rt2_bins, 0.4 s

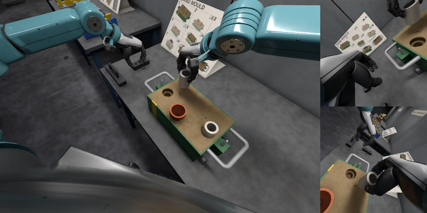R 480 36 211, 0 0 -100, 78 63 0, 37, tips 15 22 124, 24 74 125, 6 73 125. L 535 259 168, 0 -2 -100, -84 55 -1, 29, tips 15 -24 124, 24 -69 125, 6 -69 125. Base. Camera 126 21 525, 52 17 -84, 30 -95 0

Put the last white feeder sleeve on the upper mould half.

0 117 165 107 128 128 144 197 128 128 128 128 128 128 128 128 128 128 128 128 128 128 128 178 128 128 128 128 128 128 128 128 128 128 128 128
